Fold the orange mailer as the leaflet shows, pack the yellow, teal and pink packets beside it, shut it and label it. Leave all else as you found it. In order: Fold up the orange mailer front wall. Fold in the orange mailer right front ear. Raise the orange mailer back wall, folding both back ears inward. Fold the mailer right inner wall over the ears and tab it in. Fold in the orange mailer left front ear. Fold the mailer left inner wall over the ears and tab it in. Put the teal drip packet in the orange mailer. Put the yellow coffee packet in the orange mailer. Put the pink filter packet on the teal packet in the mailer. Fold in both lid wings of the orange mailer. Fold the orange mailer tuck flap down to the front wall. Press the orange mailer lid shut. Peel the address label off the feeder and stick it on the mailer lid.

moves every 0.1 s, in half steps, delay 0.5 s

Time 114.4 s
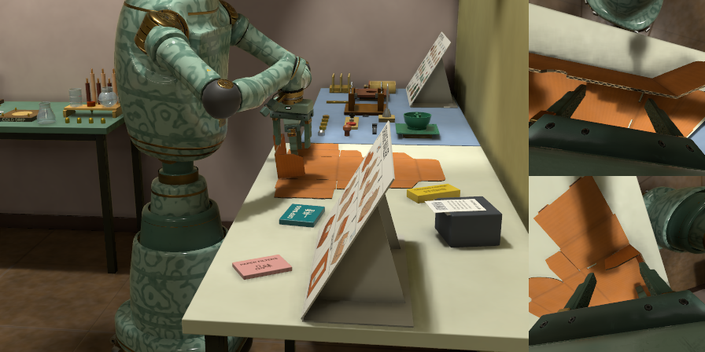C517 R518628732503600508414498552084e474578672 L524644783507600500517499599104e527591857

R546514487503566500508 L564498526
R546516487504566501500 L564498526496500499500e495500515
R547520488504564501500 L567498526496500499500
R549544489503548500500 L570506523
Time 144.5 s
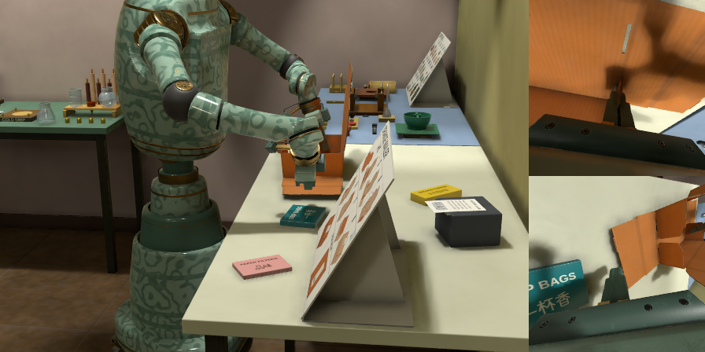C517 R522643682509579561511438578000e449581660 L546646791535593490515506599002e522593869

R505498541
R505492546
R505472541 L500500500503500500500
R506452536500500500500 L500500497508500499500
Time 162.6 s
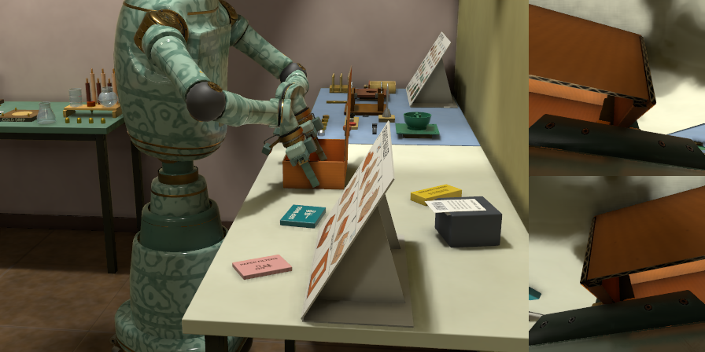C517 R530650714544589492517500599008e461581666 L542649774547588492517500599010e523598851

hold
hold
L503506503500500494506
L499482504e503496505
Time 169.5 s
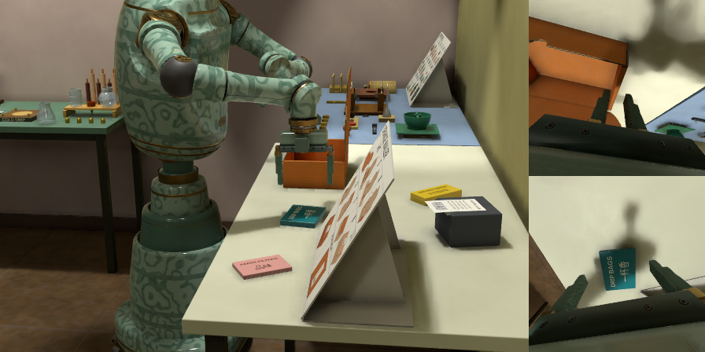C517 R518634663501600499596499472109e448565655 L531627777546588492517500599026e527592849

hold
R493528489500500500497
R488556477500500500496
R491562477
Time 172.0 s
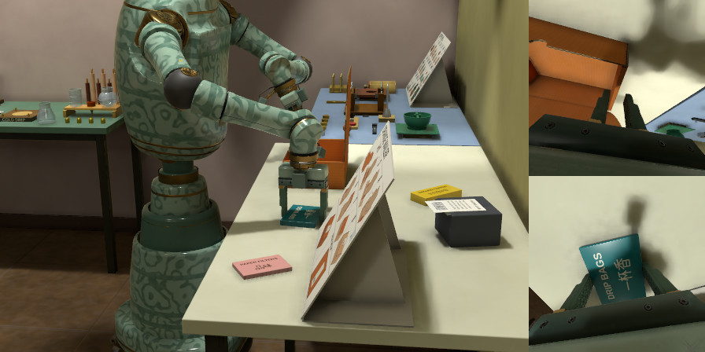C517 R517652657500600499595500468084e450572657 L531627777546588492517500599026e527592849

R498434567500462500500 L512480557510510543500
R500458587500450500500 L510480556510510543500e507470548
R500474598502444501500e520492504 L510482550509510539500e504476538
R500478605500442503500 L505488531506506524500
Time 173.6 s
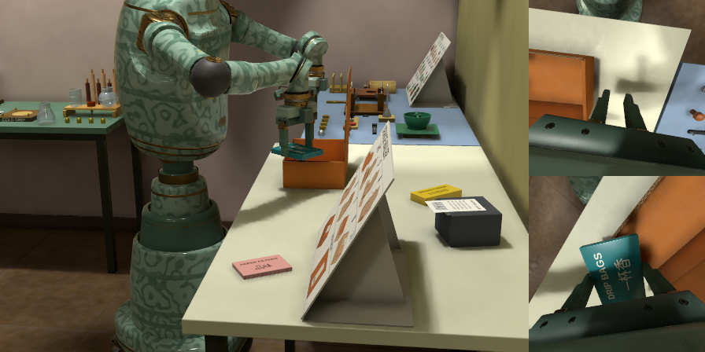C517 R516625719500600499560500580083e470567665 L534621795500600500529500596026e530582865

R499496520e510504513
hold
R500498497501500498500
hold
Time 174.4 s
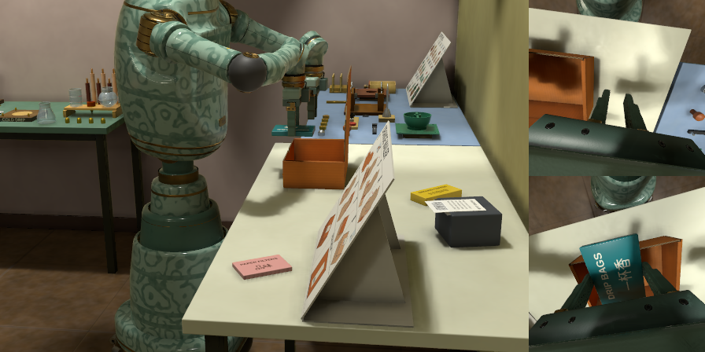C517 R516620743500600500517500599083e486567679 L534621794500600500529500596026e530582865

R564540450 L422498523e493500520
R556554456 L426498521e495502515
R538570472 L453500515
R522586487 L482500506
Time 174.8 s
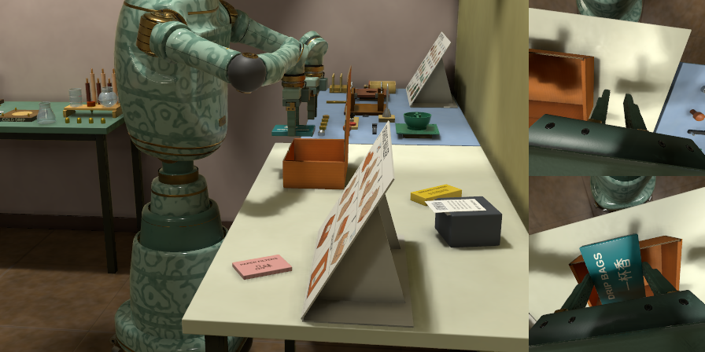C517 R519621742500600500517500599083e485568679 L532621795500600500529500596026e530581866

R512594495
R507590498
R503560500
R500530500
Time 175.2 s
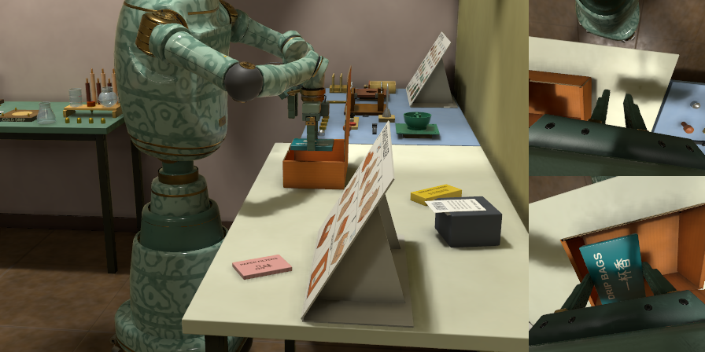C517 R531635733500600500517500599083e483575680 L518621800501600500529500596026e529581870

R500510500
R499504502500500500510
R499500502
hold
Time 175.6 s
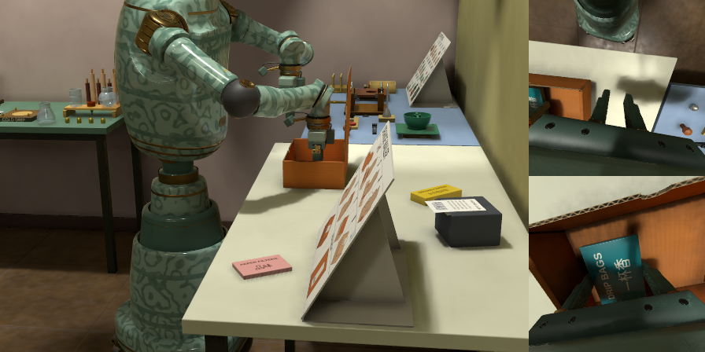C517 R532651732500600500517500599083e481585684 L518621800500600500529500596026e529581870

hold
R500492500
R497454500
R494414500500500500503
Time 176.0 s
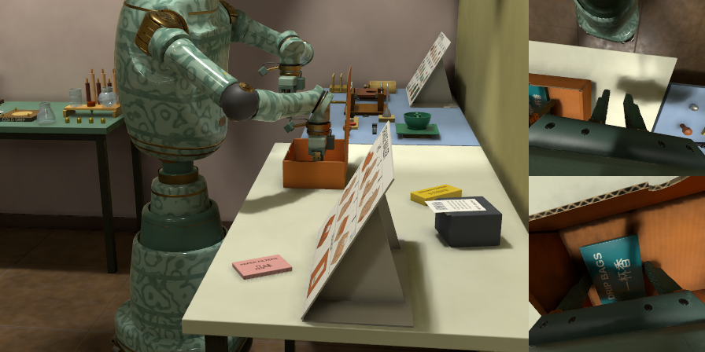C517 R532652732500600500517500599093e481586684 L518621800500600500529500596026e529581870

R493394502
R486394504500500500497
R462410507e501450474
R434430512e489460472
R414458524499498502497e488474477
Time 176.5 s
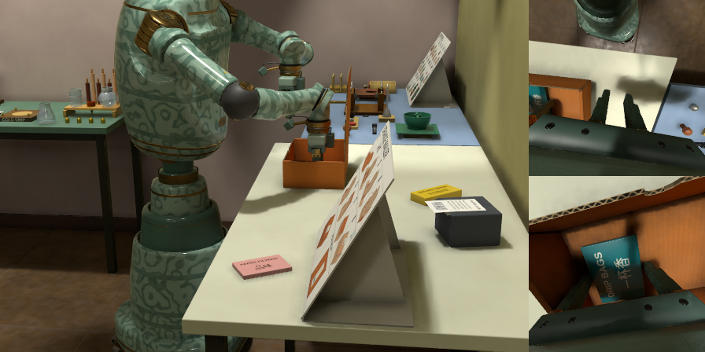C517 R532642732500600500517500599096e482581682 L518621800500600500529500596026e529581870

R408484527499494502500
R427508496500490503497
R455520454502486501500
R485524422502484501497
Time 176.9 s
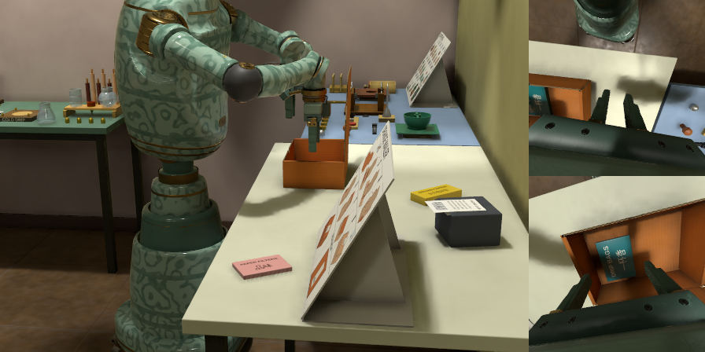C517 R526625733501600500517500599093e482570676 L518621800500600500529500596026e529581870

R510522406499486502500
R523522399499488502497
R528522400500488500500
R528520400500488500497
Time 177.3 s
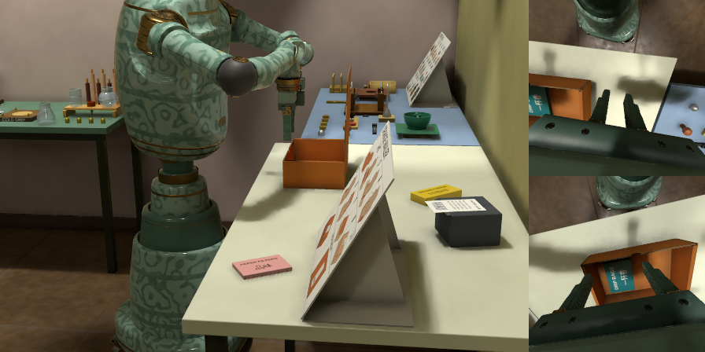C517 R509623732501600500510500599087e475570669 L518621800500600500529500596026e529581870

R531518403500488500500
R539516405498488499500
R547512406498490499500
R554510412498494499500
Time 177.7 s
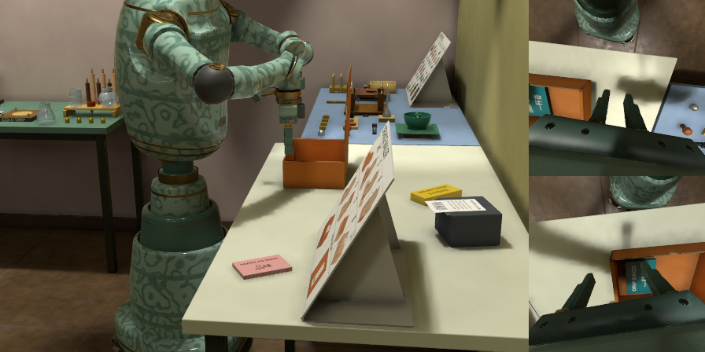C517 R513628714500600500501500600081e462571662 L518621800500600500529500596026e529581870

R560508417498494499500
R566506420
R562504427498496499500
R539500457
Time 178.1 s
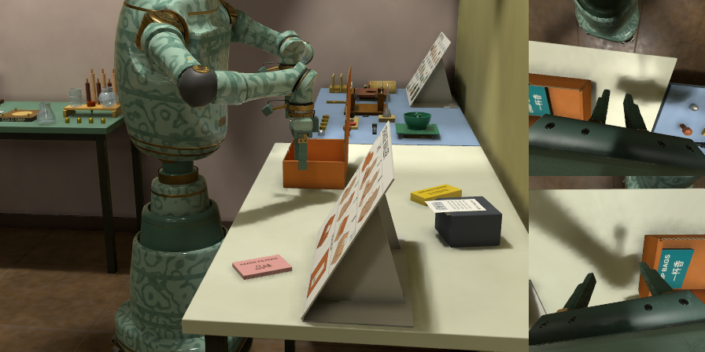C517 R522632690500600500492500600078e457571660 L518621800500600500529500596026e529581870

R513498488
hold
R500498503
hold
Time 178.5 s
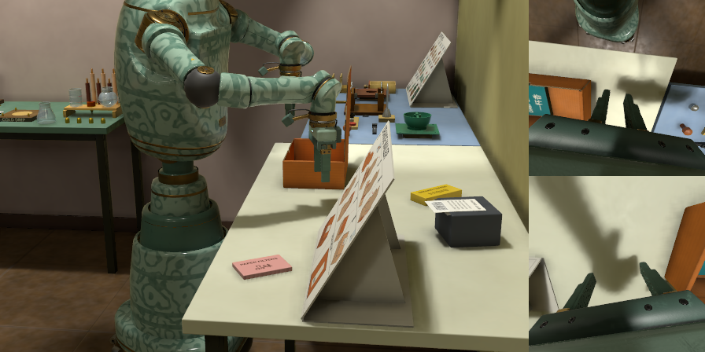C517 R533634674499600500489500599078e464572663 L518621800500600500529500596026e529581870

B502497505
B507491514
B512484523
B516478532
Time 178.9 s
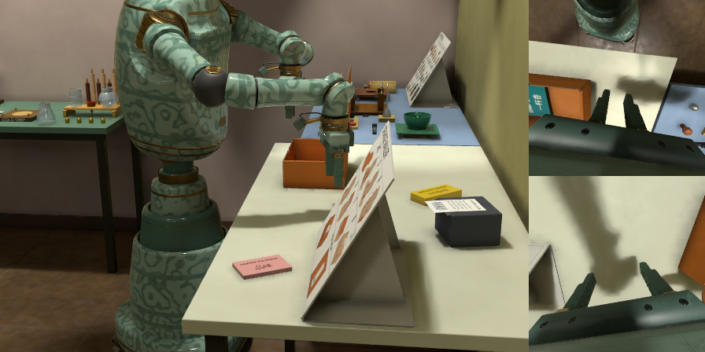C517 R537634671500600500488500599078e465572664 L518621800500600500529500596026e529581870

B519473539
B522469545
B524467548
B525467550
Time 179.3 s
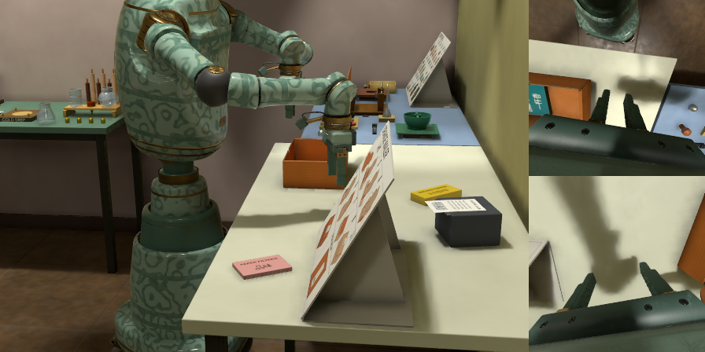C517 R541633671500600499485501599078e472572661 L518621799500600500526500597026e528581869

B526467550
B524468548
B522470544
B519474538
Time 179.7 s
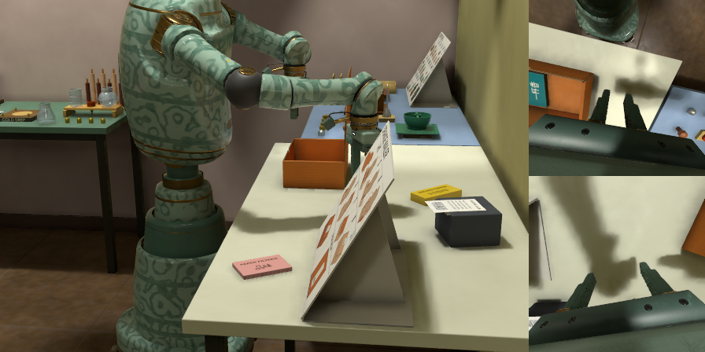C517 R560634672500600499473501596078e494572653 L522621796500600500514500599026e522581867

B515479530
B510485521
B506492512
hold
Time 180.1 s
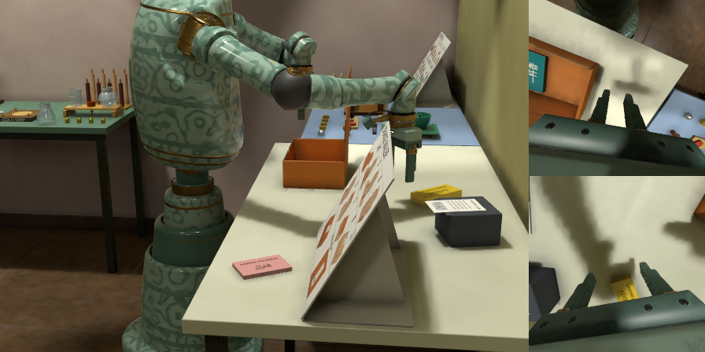C517 R586634676500600500458500591078e520572648 L528621793500600500498500600026e517581863

hold
hold
hold
hold
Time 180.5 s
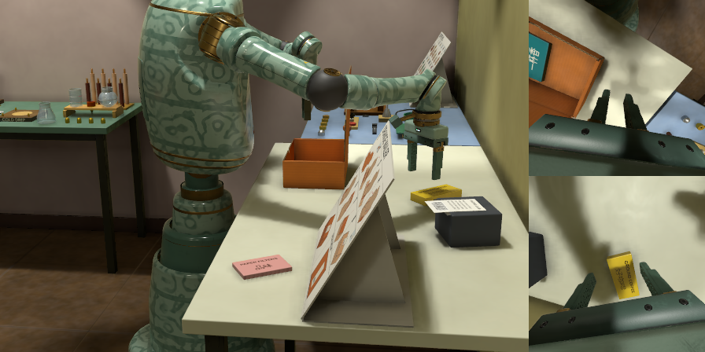C517 R596634679500600500452500588078e532572647 L530621792500600500491500600026e514581861

hold
hold
R520522517500500500497
R539548531500498500496
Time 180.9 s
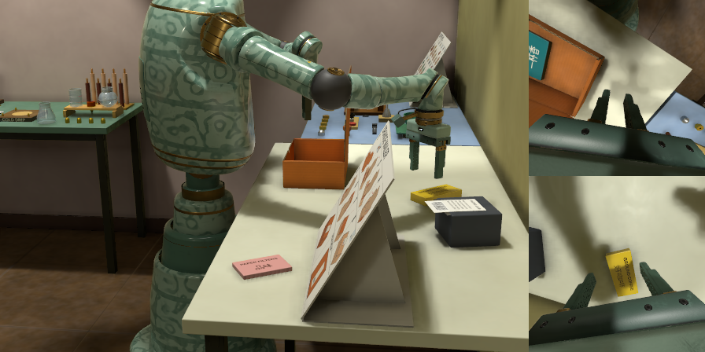C517 R596634680500600500452501587078e532572647 L530621792500600500491500600026e515581861

R541558532
R530554523
R515552513501500498500
R505550504501500498497
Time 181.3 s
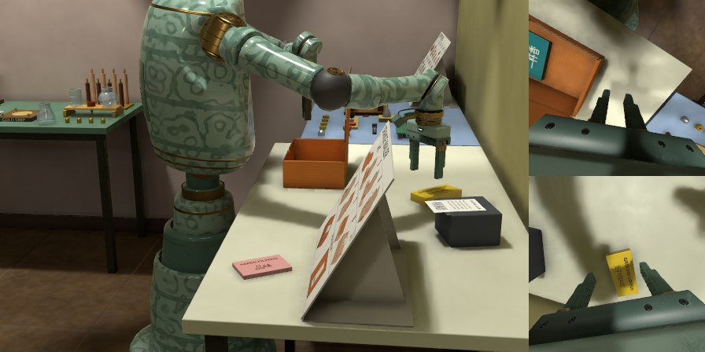C517 R599637682500600500451500587078e534573649 L530621792500600500491500600026e515581861

R502532501
hold
hold
hold
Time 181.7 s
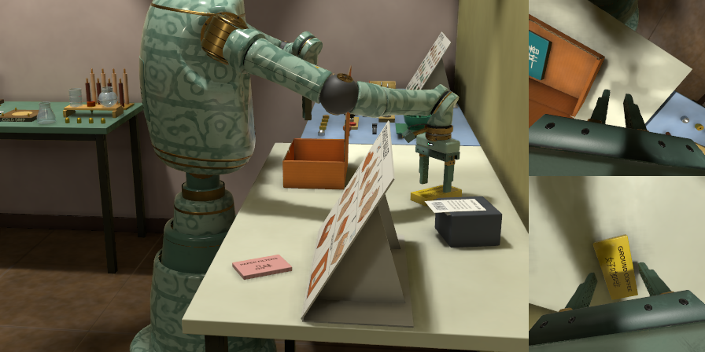C517 R604648686499600500451500587074e538579661 L530621792500600500491500600026e515581861

hold
hold
R498498499500500500497
R498498499500500500496
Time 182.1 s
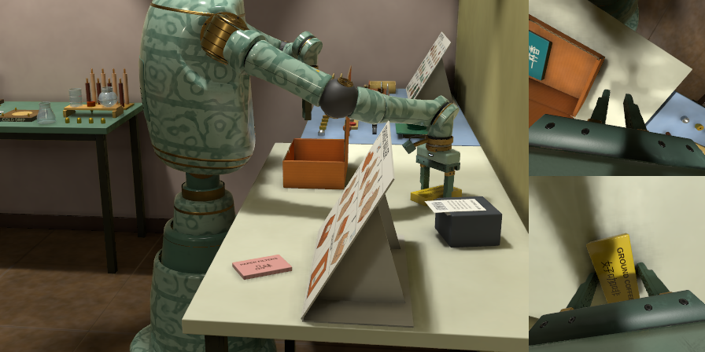C517 R605652686500600500451500587071e538581663 L530621792500600500491500600026e515581861

hold
R499500502500500500497
hold
R500500500500500500497
R500498500
R500498500500500500497
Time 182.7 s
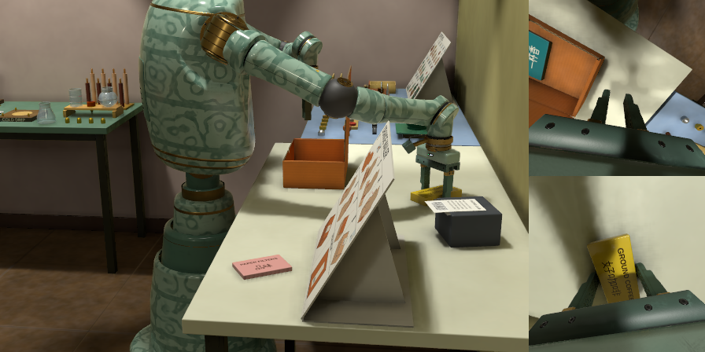C517 R604652686500600500451500587067e538581662 L530621792500600500491500600026e514581861

hold
R498498499500500500497
hold
hold
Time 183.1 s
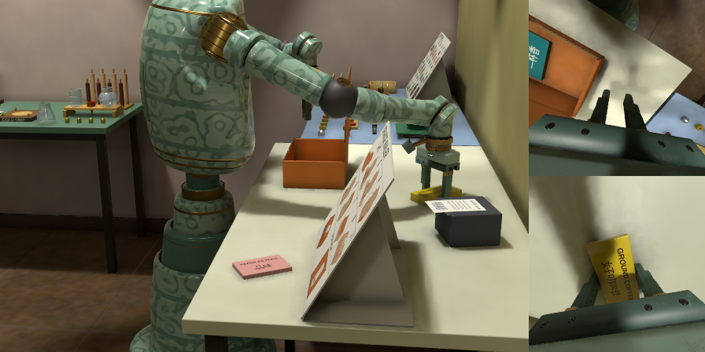C517 R604652686500600500451500587061e538581663 L530621792500600500491500600026e515581861

R499476502
R499436502
R491406498500506500496
R478400492500516500509
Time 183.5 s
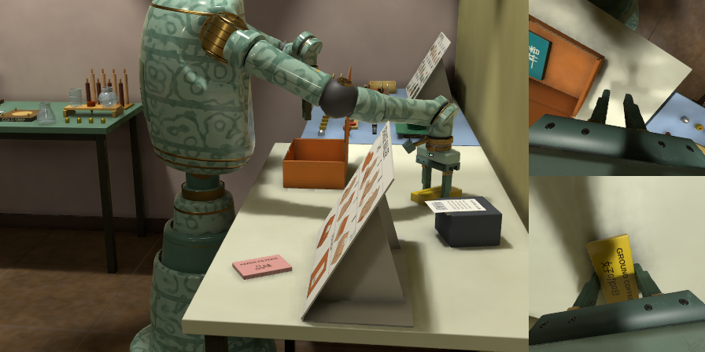C517 R604652686500600500451500587056e538581663 L530621792500600500491500600026e515581861

R462406486500524500497
R450412481500532500500
R444416479500538503497
R443420480500538503500
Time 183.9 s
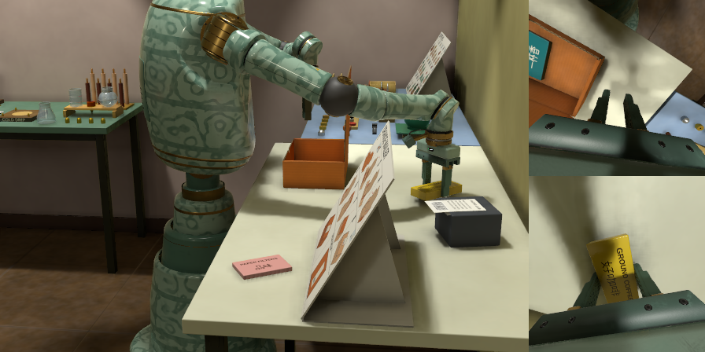C517 R604643686500600500451500587056e538576658 L530621792500600500491500600026e515581861

R462450489500524503497
R485482495500510503500
R498498499500502503497
hold
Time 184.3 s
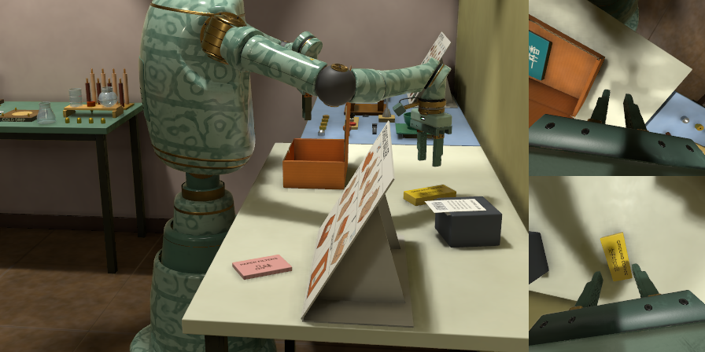C517 R596623683501600500470501595049e533567645 L530621792500600500491500600026e514581861

R497498500500500500497
hold
R500500500500500500497
hold
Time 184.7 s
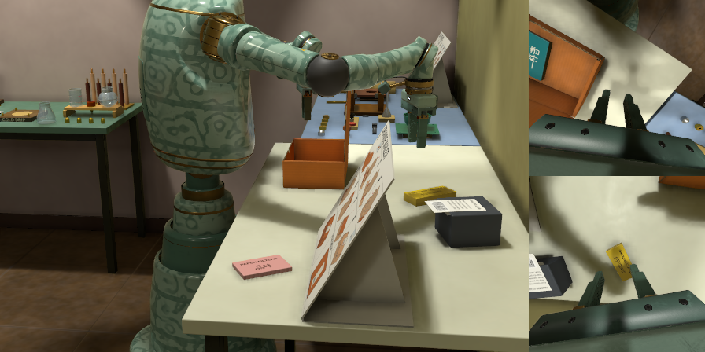C517 R589615681500600500484500599043e530563641 L530621792500600500491500600026e514581861

R499500502500500500497
hold
R500498500500500500497
hold
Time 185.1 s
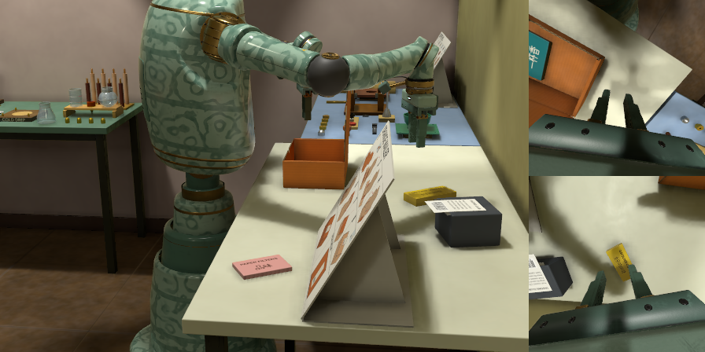C517 R589615681500600500484500599037e530563641 L530621792500600500491500600026e515581861

R500500500500500500497
hold
R497498500500500500497
hold
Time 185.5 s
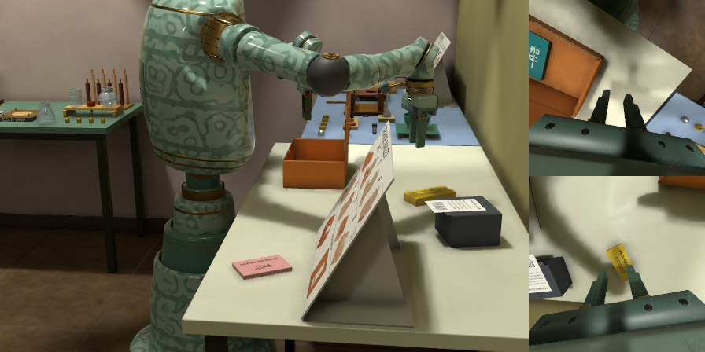C517 R589615681500600500484500599031e530563641 L530621792500600500491500600026e515581861

R498498499500500500497
R500500500
R500500500500500500497
hold
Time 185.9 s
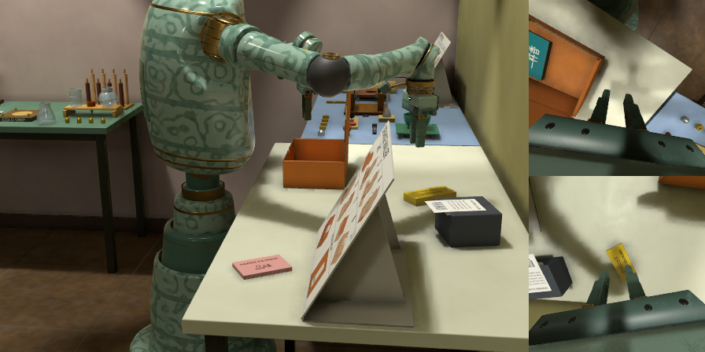C517 R589615681500600500484500599025e530563641 L530621792500600500491500600026e515581861

R498498499500500500497
hold
R499498502500500500497
hold
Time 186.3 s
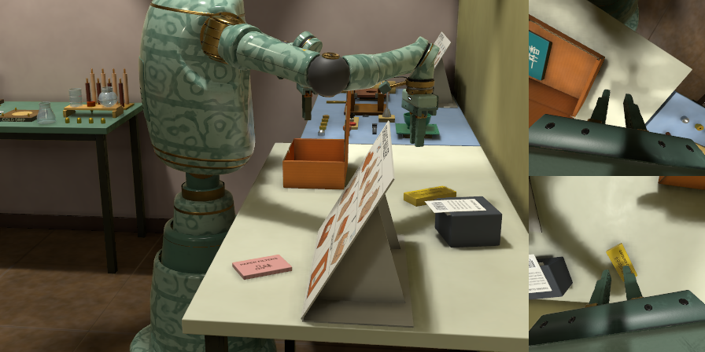C517 R589615681500600500484500599019e530563641 L530621792500600500491500600026e515581861

R500500500500500500497
hold
R500500500500500500497
R499498502
